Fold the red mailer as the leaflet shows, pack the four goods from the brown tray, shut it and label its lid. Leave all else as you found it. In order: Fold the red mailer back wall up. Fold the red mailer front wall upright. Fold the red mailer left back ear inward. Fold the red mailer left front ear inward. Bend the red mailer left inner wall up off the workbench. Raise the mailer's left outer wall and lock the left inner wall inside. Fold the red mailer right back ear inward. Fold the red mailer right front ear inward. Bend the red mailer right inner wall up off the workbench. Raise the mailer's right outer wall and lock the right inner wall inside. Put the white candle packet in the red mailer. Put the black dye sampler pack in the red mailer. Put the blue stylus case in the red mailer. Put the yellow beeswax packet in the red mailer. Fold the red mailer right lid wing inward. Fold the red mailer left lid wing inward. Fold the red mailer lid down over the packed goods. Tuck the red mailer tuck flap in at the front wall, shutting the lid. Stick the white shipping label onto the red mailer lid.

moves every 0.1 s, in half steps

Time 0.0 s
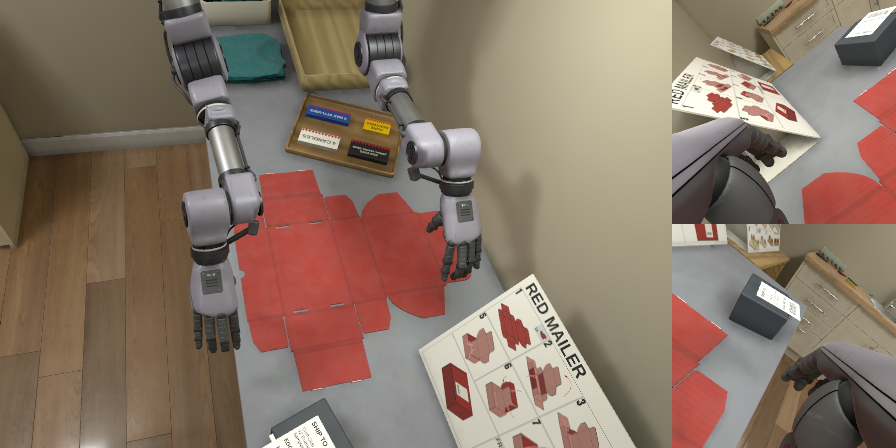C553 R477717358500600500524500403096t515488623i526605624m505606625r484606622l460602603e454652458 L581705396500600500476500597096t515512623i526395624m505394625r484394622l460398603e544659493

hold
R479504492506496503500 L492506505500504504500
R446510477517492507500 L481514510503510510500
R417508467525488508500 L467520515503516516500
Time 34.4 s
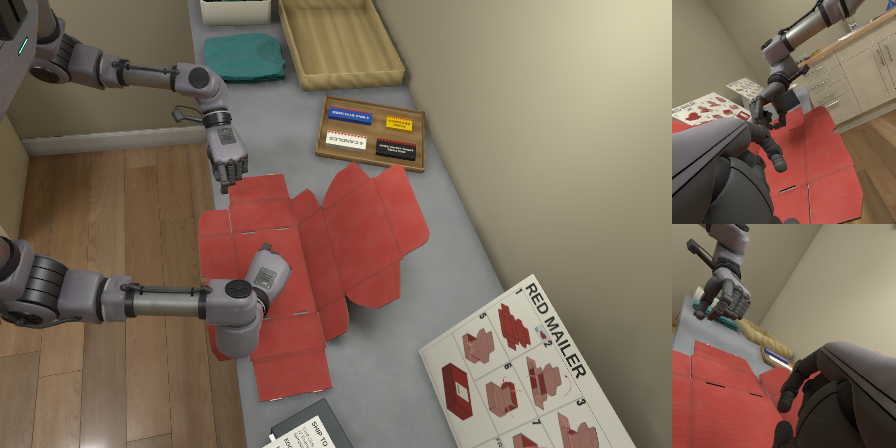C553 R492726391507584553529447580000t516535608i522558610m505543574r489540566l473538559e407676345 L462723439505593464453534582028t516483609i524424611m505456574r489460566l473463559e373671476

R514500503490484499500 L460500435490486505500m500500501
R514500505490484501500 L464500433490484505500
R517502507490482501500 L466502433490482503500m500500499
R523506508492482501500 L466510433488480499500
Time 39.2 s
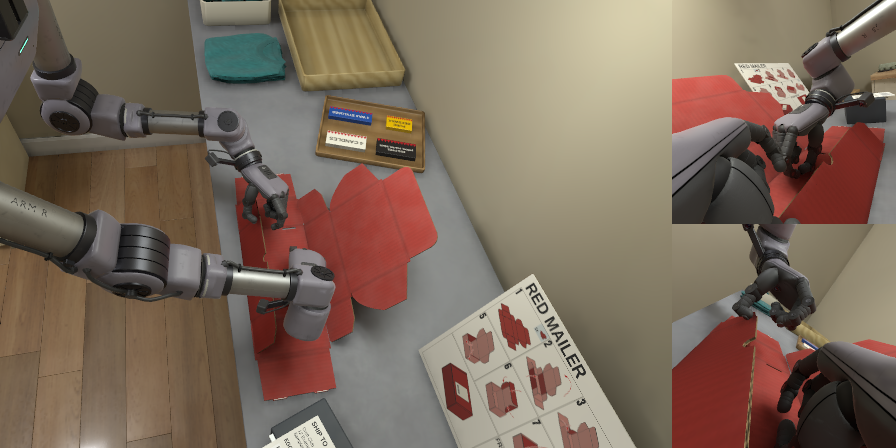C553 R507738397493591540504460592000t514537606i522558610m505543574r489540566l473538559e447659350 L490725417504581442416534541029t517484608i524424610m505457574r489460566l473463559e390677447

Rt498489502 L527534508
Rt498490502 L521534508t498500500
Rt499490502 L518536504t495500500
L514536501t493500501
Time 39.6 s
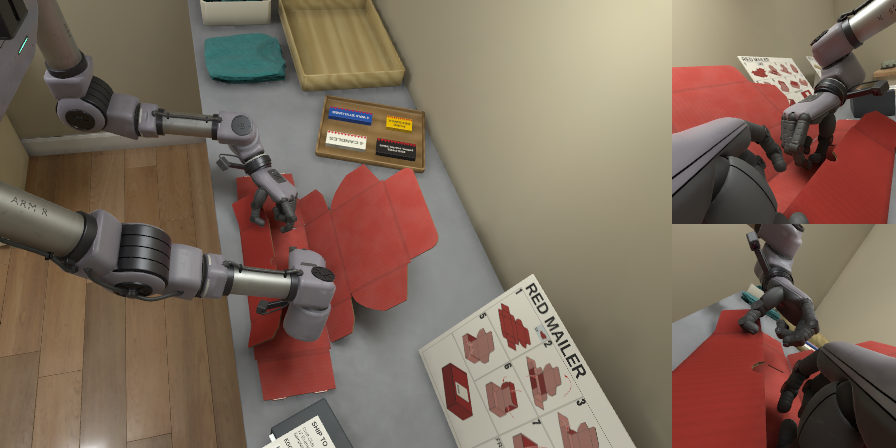C553 R507738397493591540504460592000t514536604i522558610m505543574r489540566l473538559e447659350 L495730419504581442415533541028t524483607i524424610m505457574r489460566l473463559e397677449

Rt501490503 Lt489501501
L499520494t485501501
Rt502490504 L495512492t483502501
L491506493t482501501
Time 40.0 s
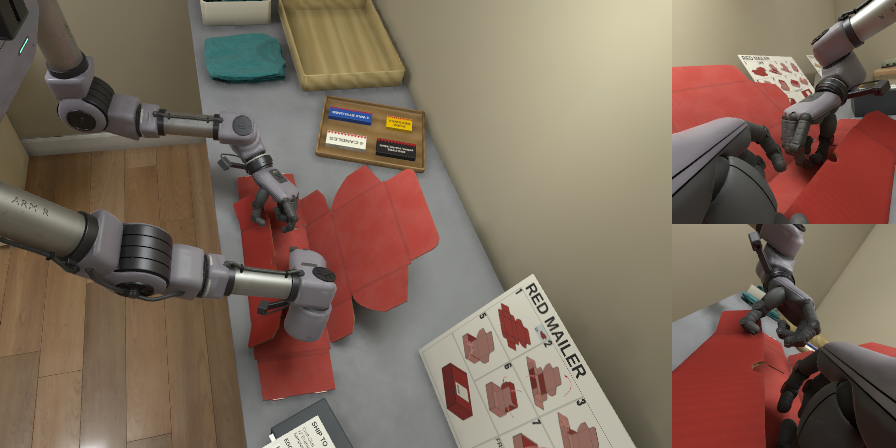C553 R508738397493591540503460591000t514536604i522558610m505543574r489540566l473538559e448659350 L495729418503581442415533541029t522484608i524424610m505457574r489460566l473463559e397677449

Rt502490504 L488500495t483501501
Rt503490504 L484496497t485501500
L482490498t488501500
L478488498
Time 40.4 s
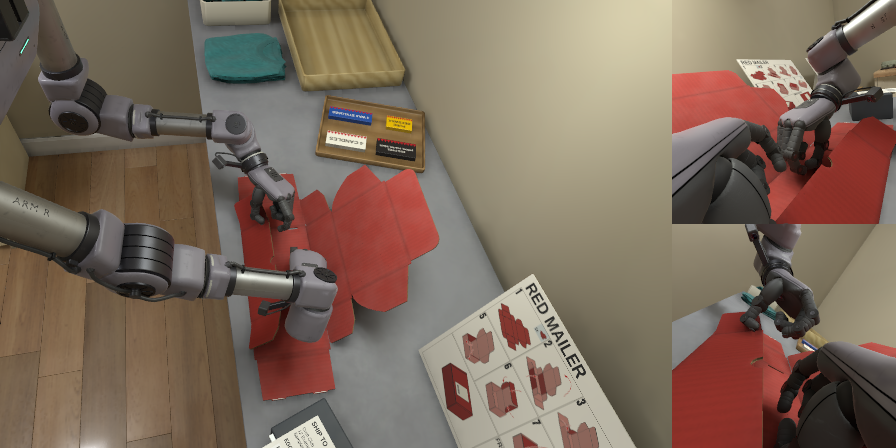C553 R508738397493591541503460591000t515537604i522558610m505543574r489540566l473538559e448659350 L493727417504581442415534541029t509484608i524424610m505457574r489460566l473463559e394677448

Rt503490504 L476488496
L474490496t497500500
L471490494
Rt503490503 L469492495t501500500
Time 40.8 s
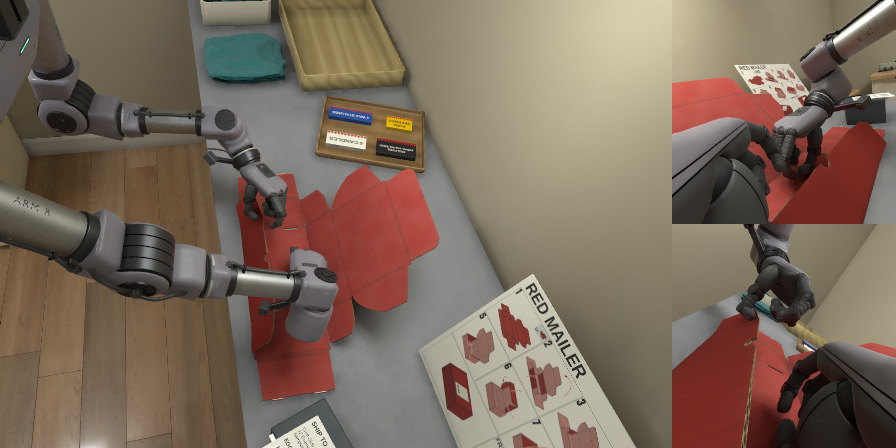C553 R508738397493591541503459591000t515536604i522558610m505543574r489540566l473538559e449658350 L489724417505581442416534541029t506484608i524424610m505457574r489460566l473463559e388677447

L469494493t502500500
Rt504490503 L469494493t503500500
L467496491t504500501
L467500491t506500501
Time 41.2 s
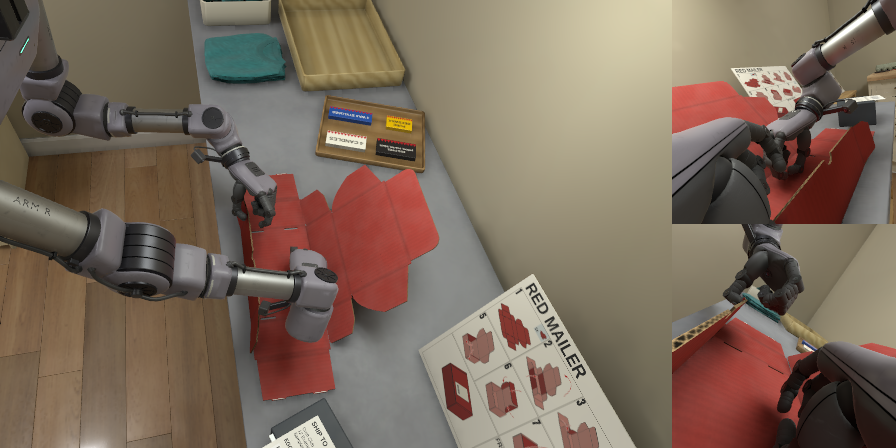C553 R508738397493591541503459591000t515536604i522558610m505543574r489540566l473538559e449658350 L483722415505581442416534542029t510484608i524424610m505457574r489460566l473463559e382677445

Rt504490504 L465502491t507500500
L459500492
Rt504490504 L453502490
L459504492t500499500
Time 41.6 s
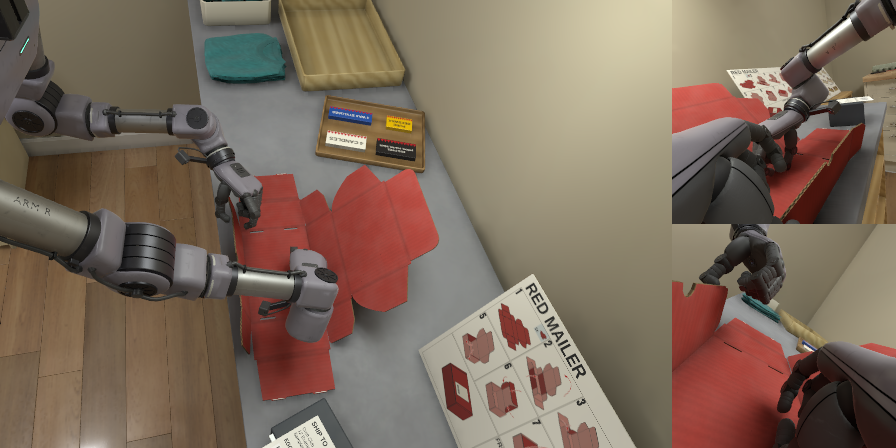C553 R508738397493591541503459591000t516536604i522558610m505543574r489540566l473538559e449658350 L474722413505581442416534542029t516484608i524424610m505457574r489460566l473463559e375675443

L477502494t499500500
hold
L494502499
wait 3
L492504499
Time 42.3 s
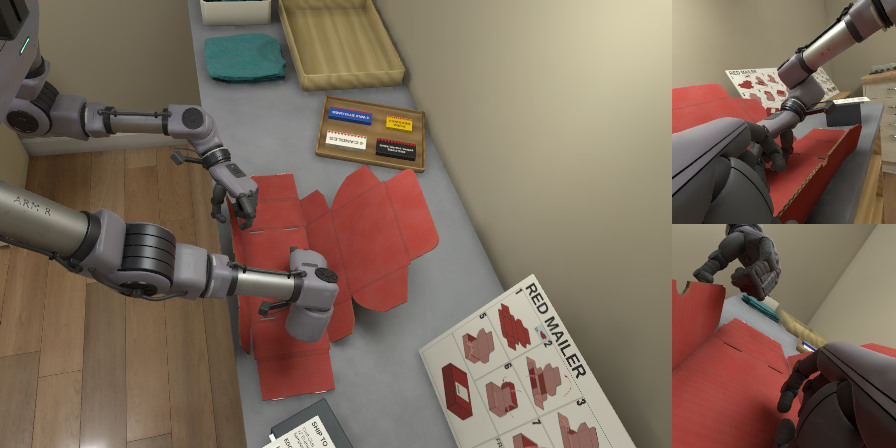C553 R508738397493591541503459591000t516536604i522558610m505543574r489540566l473538559e449658350 L473722413505581442416534542029t516484608i524424610m505457574r489460566l473463559e373675442

L490506497
hold
hold
L494502499
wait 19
Rt504490504
hold
hold
hold
hold
hold
hold
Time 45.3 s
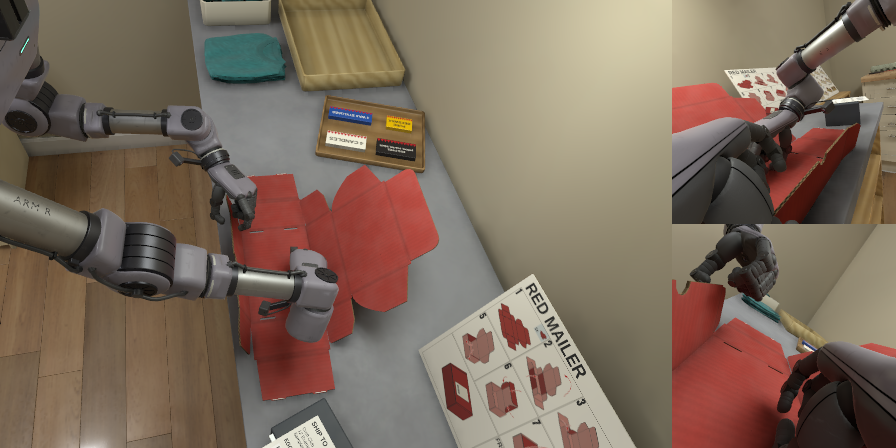C553 R508738397493591541503459591000t516536604i522558610m505543574r489540566l473538559e449658350 L472722412505581442416534542029t516484608i524424610m505457574r489460566l473463559e372675442

L498502498
L516506499500504500500
L538508501500506500500
L547504506500504500500
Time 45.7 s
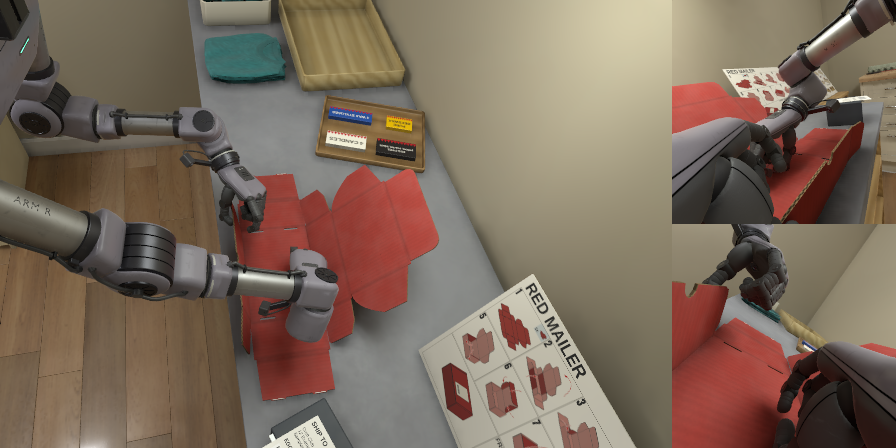C553 R508738397493591541503459591000t516536604i522558610m505543574r489540566l473538559e449658350 L479723413503581442417535544030t516485608i524424610m505457574r489460566l473463559e378676443

L547500508
Rt504490503 L547506510t500499500
L547514510
L545522510t499499500
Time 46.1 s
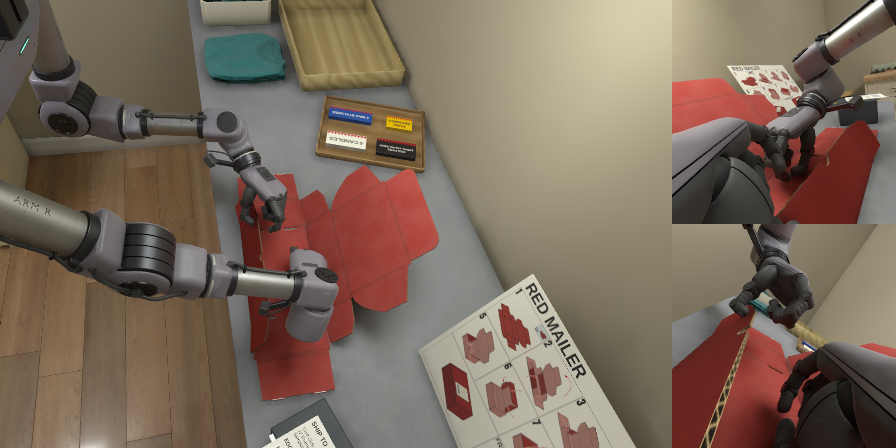C553 R508738397493591541503459591000t516536604i522558610m505543574r489540566l473538559e449658350 L490725415503581442417535544030t517485609i524424610m505457574r489460566l473463559e389677446

L541528508
L531530507t498498499
L519530506
L516530503
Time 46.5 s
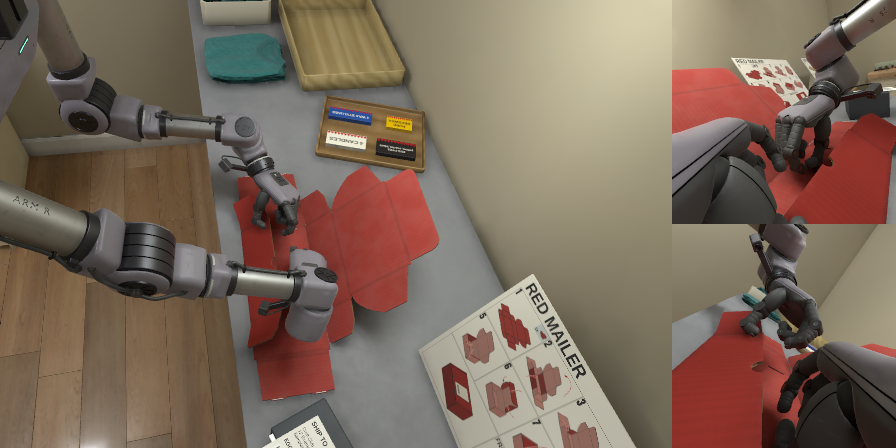C553 R508738397493591541502459591000t516535604i522558610m505543574r489540566l473538559e449658350 L496729416502581441417534544030t522485608i524424610m505457574r489460566l473463559e398677448

L514534501
L508532495
Rt505493503 L499528494t487501502
Lt484501502
Lt482502502
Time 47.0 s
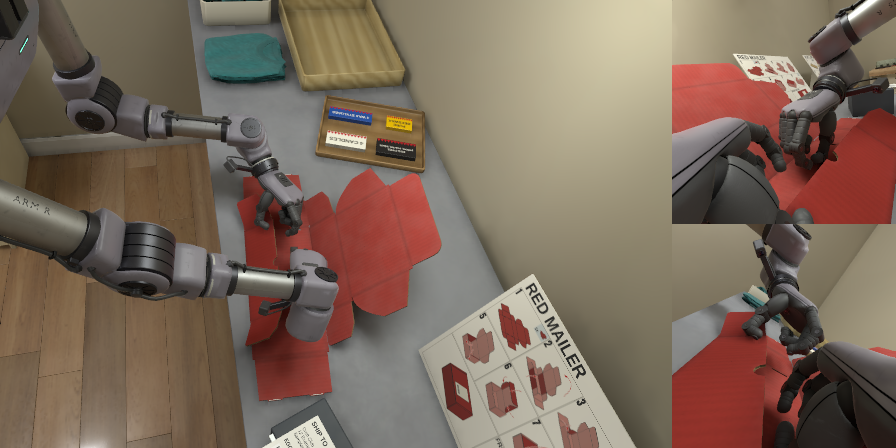C553 R508738397493591540502460592001t516534605i522558610m505543574r489540566l473538559e449658350 L498731417501581442416533544027t527482607i524424610m505457574r489460566l473463559e401677449

Rt505494503 Lt481502502
Lt480503502
Lt480503502
Rt505495503 L497526492t480503502
L495522492500504496500t480503502
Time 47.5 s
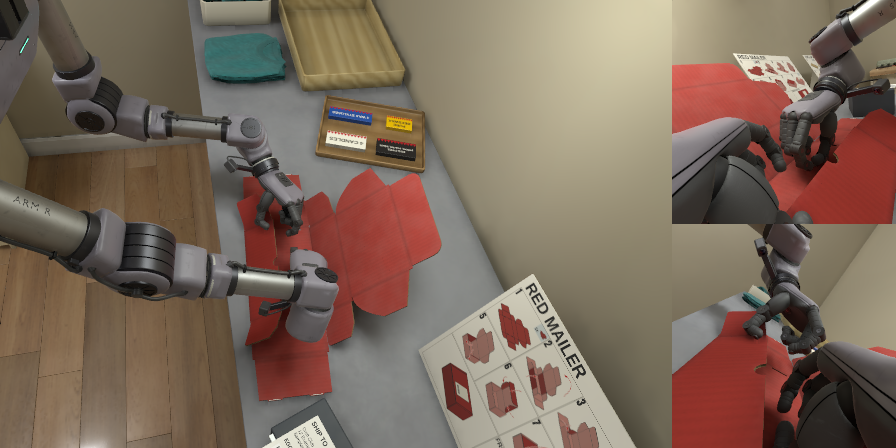C553 R508738397493591540502460592001t516534605i522558610m505543574r489540566l473538559e449658350 L498730417501581442416533544029t526484607i524424610m505457574r489460566l473463559e401677448

L493514493500508496500
L489506493t481503502
Rt504494504 L486500495499504494500
L482496498499504494500t483502501
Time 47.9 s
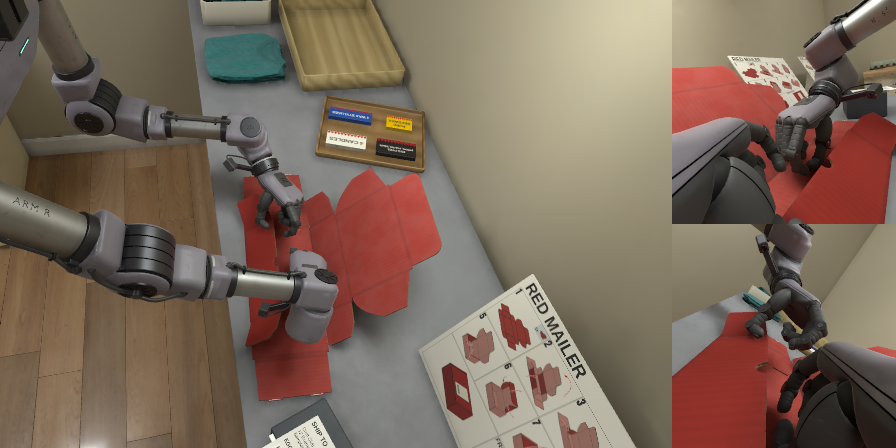C553 R508739397493591540503460591000t517536605i522558610m505543574r489540566l473538559e449658350 L497729416500581442418533547030t518485609i524424610m505457574r489460566l473463559e401677448

L478490500
Rt503493504 L474484500
L468484499t495501500
Rt502494504 L464486497t497500500
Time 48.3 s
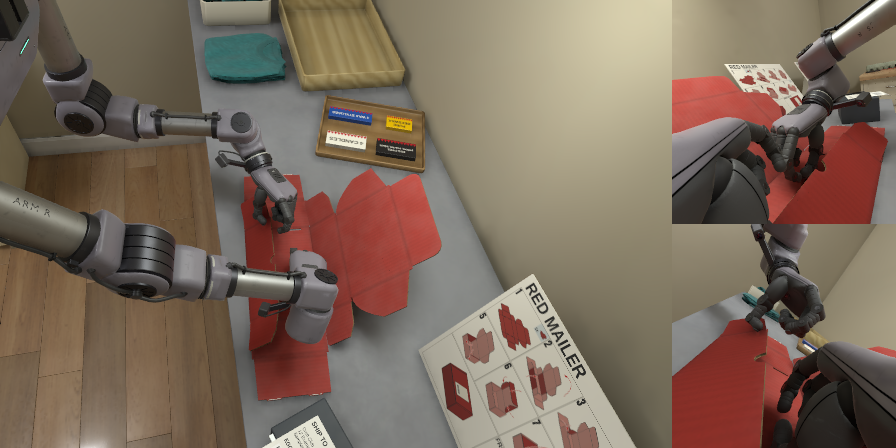C553 R508738397493591540503460591000t517535607i522558610m505543574r489540566l473538559e449658350 L493725415501581442419534547031t506486609i524424610m505457574r489460566l473463559e395677447

Rt502494504 L461488495t499499499
L461492495t501499499
Rt502494504 L461496495t503499499
Rt501494504 L463498495t505500500
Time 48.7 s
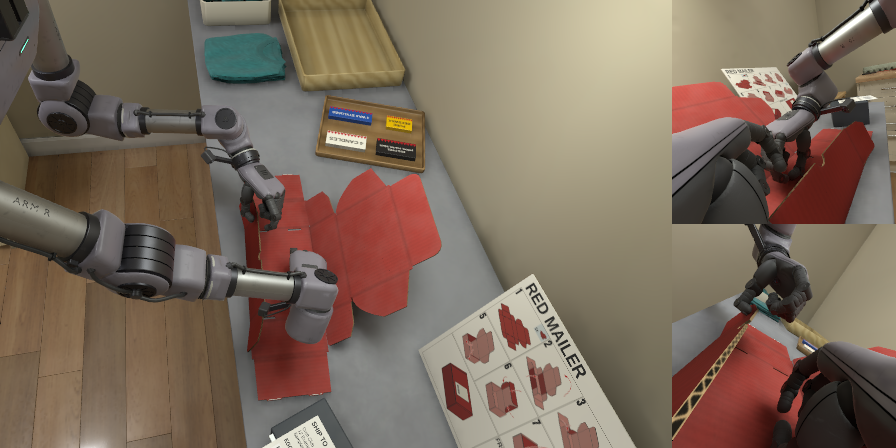C553 R508738397493591540503460591000t517535608i522558610m505543574r489540566l473538559e449658350 L486722414501581442419535547030t506485608i524424610m505457574r489460566l473463559e388677446

L467502495t505500500
L470504497t506500500
Rt501494502 L472506496t506499500
L467506495
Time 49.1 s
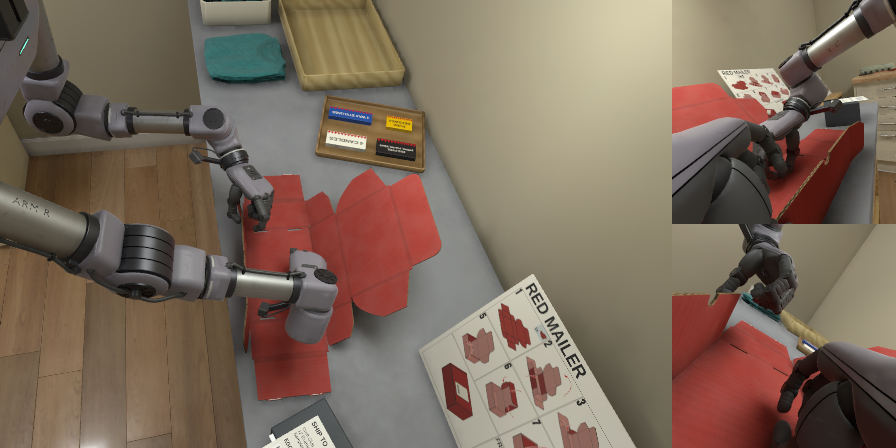C553 R508738396493591540503460591000t516535609i522558610m505543574r489540566l473538559e448658350 L480723413501581442419535548030t514485608i524424610m505457574r489460566l473463559e382677445

L461506495
Rt500494502 L466506497
L482504500
Rt500493502 L492502501
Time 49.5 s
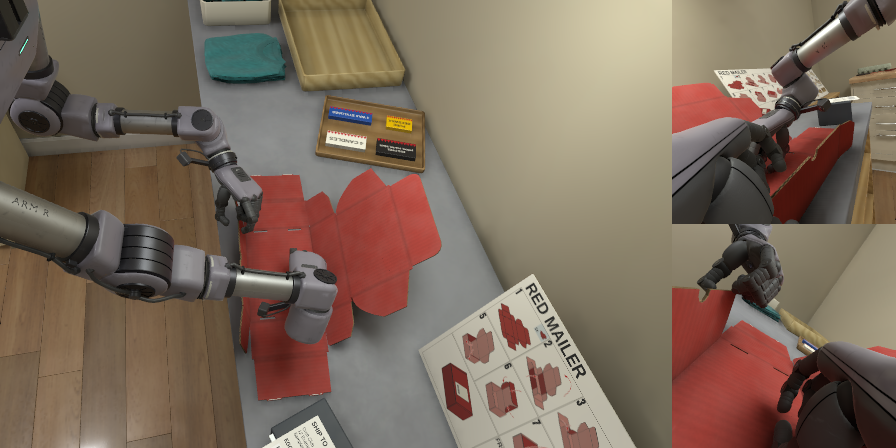C553 R508738396493591540503460592000t516536609i522558610m505543574r489540566l473538559e448658350 L474723412501581442419535547029t516484608i524424610m505457574r489460566l473463559e377676444

hold
hold
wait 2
L498500502
L498500504
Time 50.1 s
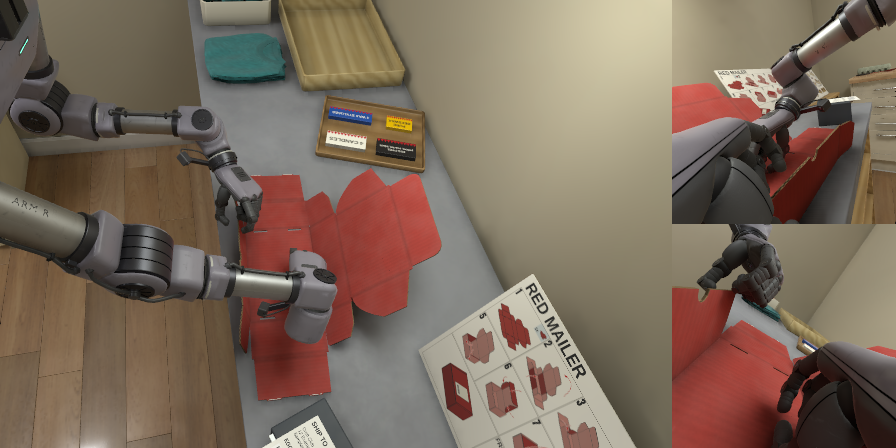C553 R508738397493591540503460592000t516536608i522558610m505543574r489540566l473538559e448659350 L474723412501581442419535548029t516484608i524424610m505457574r489460566l473463559e377676444

hold
hold
Rt499493503 L492498503i500499500
R484520503 L473482516t500504504i500496504
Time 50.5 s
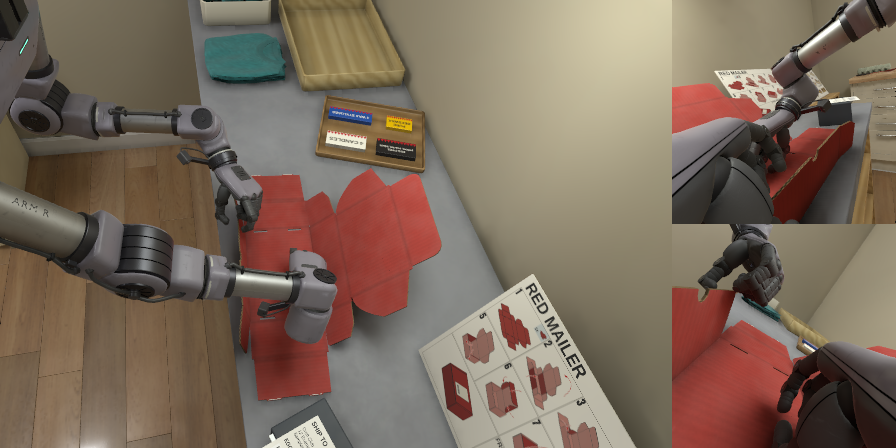C553 R508738396493591540503460592000t516536608i522558610m505543574r489540566l473538559e448659350 L474722413501581442419535548029t516484609i524423610m505457574r489460566l473463559e377676445

R490518501 L455464536500500502500t499507509i500495508
L460460568501498510500t499510513i500490513
R480516504t494491504 L474462595500496518500t500510512i501493511
Rt493490504 L485468606500494524500t500509507i500493507
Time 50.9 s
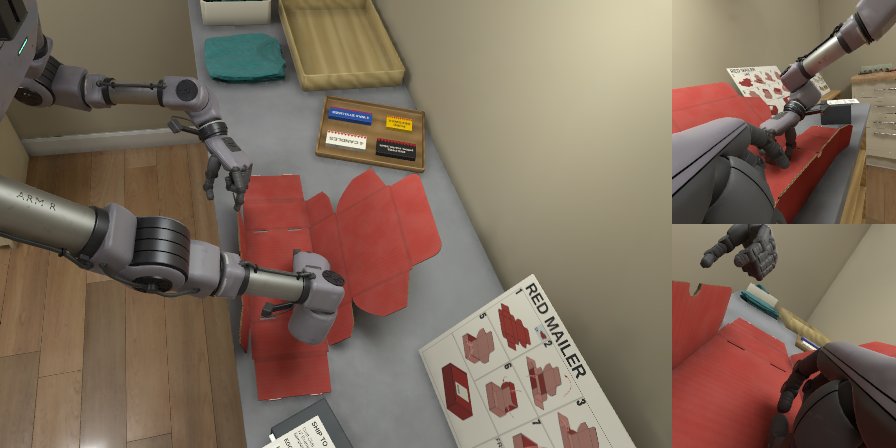C553 R509739396492591540504461592000t522538607i522558610m505543574r489540566l473538559e455652349 L467715426496581442416529546045t515495622i524412623m505457574r489460566l473463559e369673461

Rt492489505 L489472607501492530500t501509502i501490502
Rt489489504 L497476601499490534500t500510500i501487500
Rt487489504e488514495 L500480594499490536500t500511499i501488499
Rt486488504 L507484580499488536500t500509499i501492499
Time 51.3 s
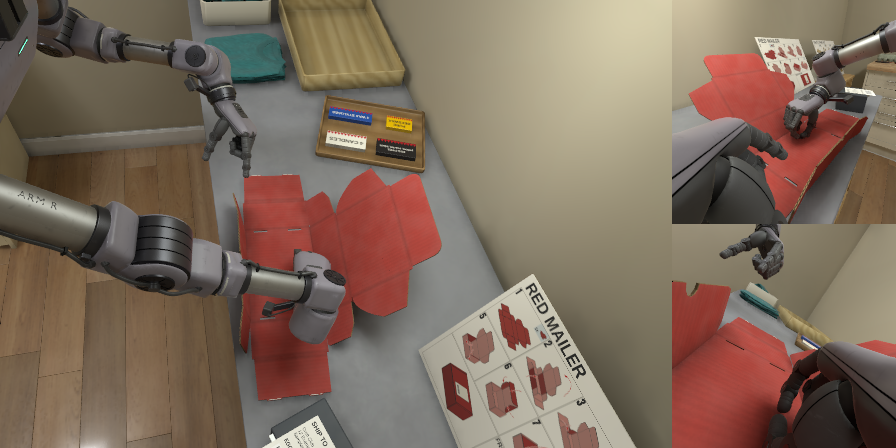C553 R510739396491592539505461592000t522537608i522558610m505543574r489540566l473538559e456651349 L465709450478578441408504539068t515509624i526397625m505457574r489460566l473463559e373664490

Rt485488504 L515490557499488536500
R498500502500500500500t484490504i500499500 L497502486501504490500
Rt483489504
R484504497t489493501
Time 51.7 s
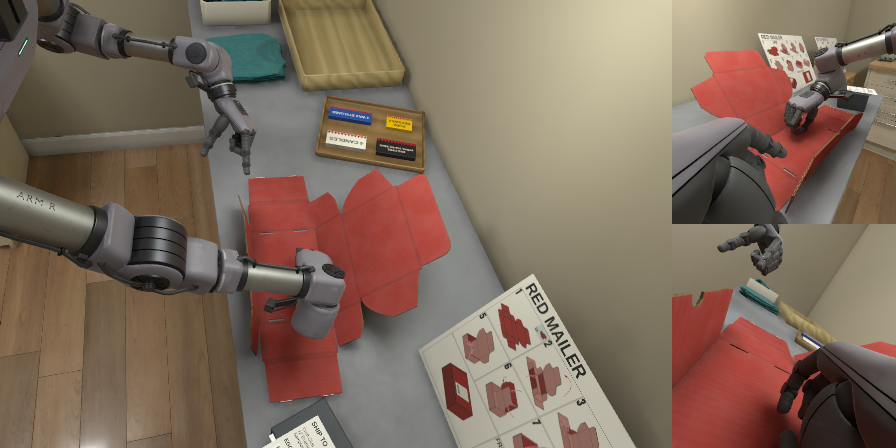C553 R510739397491593537505463593002t507532610i522557610m505543574r489540566l473538559e454654351 L465709449478578441408504540071t515512623i526395625m505457574r489460566l473463559e373663492

Rt496496501 L502500500500500500500
Rt498496501 L500502500
R490500497t498495500i500502500
R488488497t500491500i501506500
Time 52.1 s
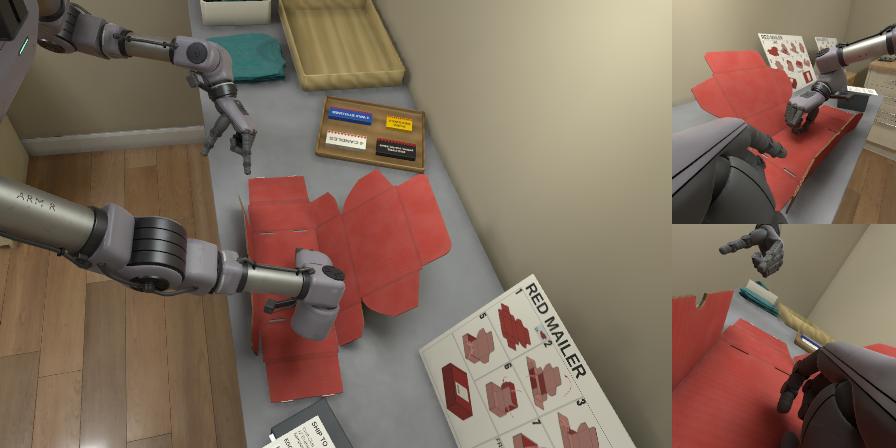C553 R510738397492592538505462593005t506530610i522558610m505543574r489540566l473538559e454654350 L465709450478578441408504540071t515512623i526395625m505457574r489460566l473463559e373663492

R482474496t501488499i501509500
R479468492500502504500t508492500i501511500
R479466484495506514500t508494500i501511500
R478470476492508523500t507495500i501511500
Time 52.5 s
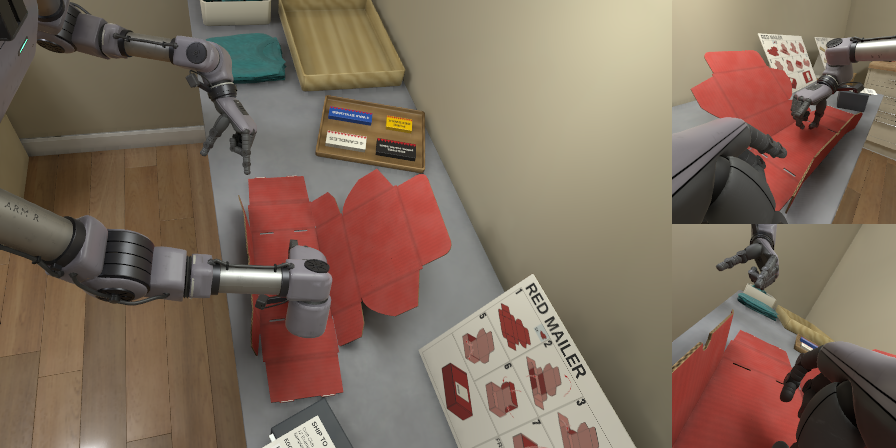C553 R506731394486592536510465593023t513519609i523571610m505543574r489540566l473538559e440664350 L465709450478578441408504540071t515512623i526395625m505457574r489460566l473463559e373663492

R482480474488510527500t503493502i501511503
R488490475486512527500t501492506i501510508
R492494475488512529500t500490511i501509511
R492498475488512529500t500490512i500507511
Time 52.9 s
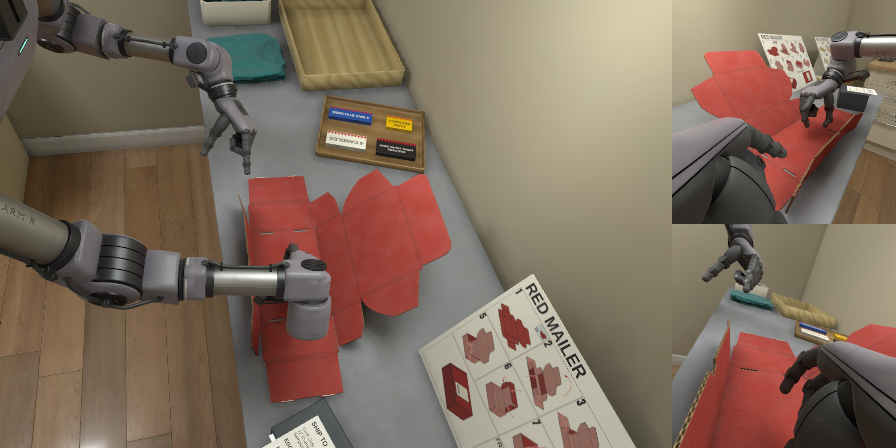C553 R502729388469590530525477594040t515508618i524585620m505543574r489540566l473538559e438666349 L465709450478578441408504540071t515512623i526395625m505457574r489460566l473463559e373663492

R494500474487512529500t500490508i500507507
R494500478488510523500t500491504i501511504
R497500488493506513500t500489501i501512501
Rt500490500i501509501
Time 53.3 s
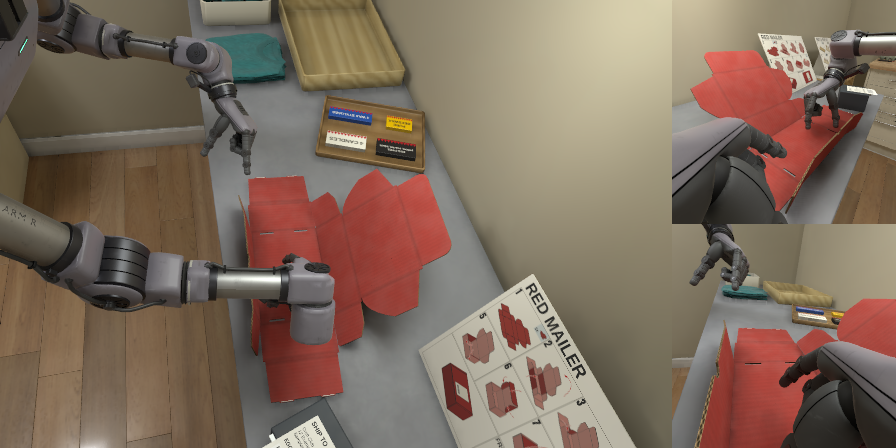C553 R501728384459587526533488594061t515495624i525599625m505543574r489540566l473538559e439665348 L465709449478578441408504540071t515512623i526395625m505457574r489460566l473463559e373663492

Rt501492499i501508499
Rt500494499
hold
hold
hold
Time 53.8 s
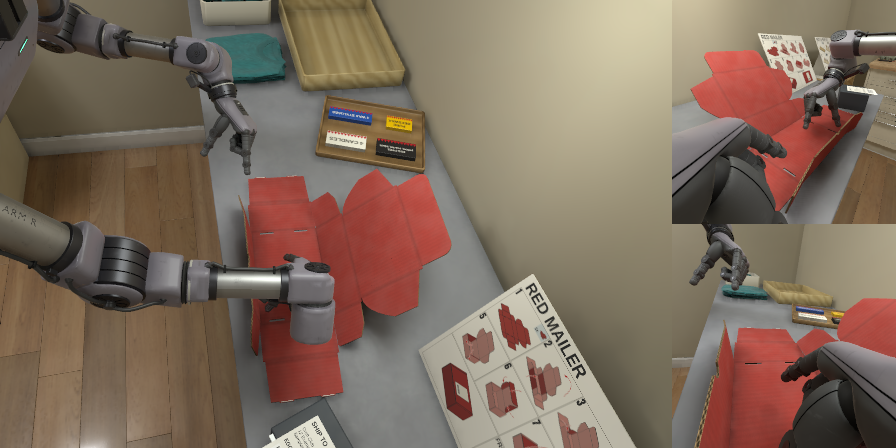C553 R501728384459587526533488594071t515487623i526605625m505543574r489540566l473538559e439665348 L465709449478578441408504540071t515512623i526395625m505457574r489460566l473463559e373663492

Rm500500508r500499503l500500501
Rm500508528r501497519l501497511
Ri500501500m500535546r499519546l499506534
Rm500557540r496552551l494535547
